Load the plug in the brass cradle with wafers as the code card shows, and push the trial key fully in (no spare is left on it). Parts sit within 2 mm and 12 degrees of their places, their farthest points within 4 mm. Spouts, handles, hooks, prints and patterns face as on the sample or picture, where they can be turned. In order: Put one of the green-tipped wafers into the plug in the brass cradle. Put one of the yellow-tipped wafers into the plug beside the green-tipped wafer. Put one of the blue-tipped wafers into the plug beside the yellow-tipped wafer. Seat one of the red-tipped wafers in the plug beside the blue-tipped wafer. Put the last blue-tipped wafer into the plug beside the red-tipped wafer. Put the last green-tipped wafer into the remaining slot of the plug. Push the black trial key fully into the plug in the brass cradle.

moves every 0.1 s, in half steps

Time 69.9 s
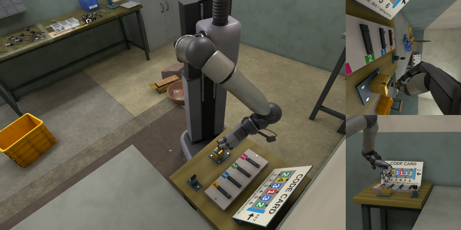C544 R526656363446577534432484429000t512533604i514543605m505537558r492535551e511577391

R497508510499542504500e541506505
R498508506e526504504
R499506504499510502500e519500504
R500504503
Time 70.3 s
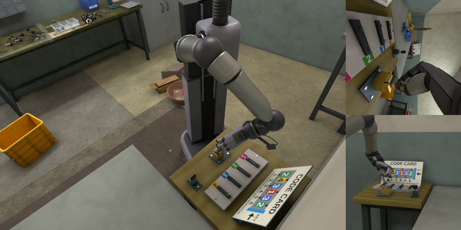C544 R525657364451577541423483439000t512533604i514543605m505537558r492535551e517578392

hold
hold
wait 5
R502502501
R502504501
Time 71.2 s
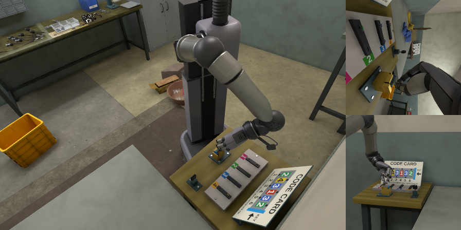C544 R525658364451577541423483439000t512533604i514543605m505537558r492535551e518577392

R502506501
hold
hold
R500500503
R500500503501500498500
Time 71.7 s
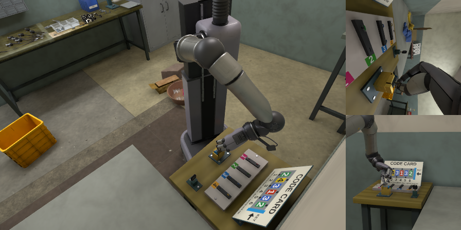C544 R525659364451577541423483439000t512533604i514543605m505537558r492535551e518578392

R502500504504500495500
R502500504506500495500
R503498502507500493500e496496502
R503498502507500493500t501502499
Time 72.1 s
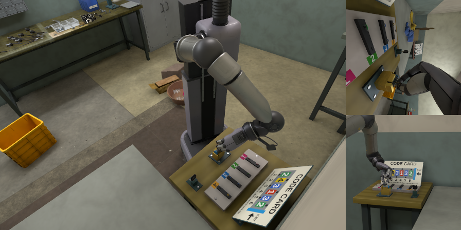C544 R526659364452577543422486439000t512533604i514543605m505537558r492535551e517578392

R503498502505500494500
R500498503504500495500
R500500503
hold
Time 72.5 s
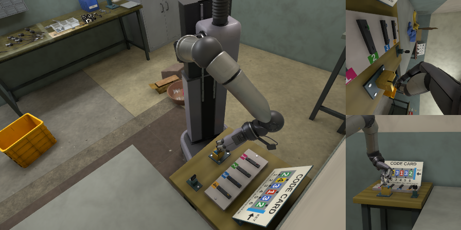C544 R526659364455577545422491438000t513532604i514543605m505537558r492535551e516577392

R500500500499500502500
R500500500496500505500
R498500499
hold
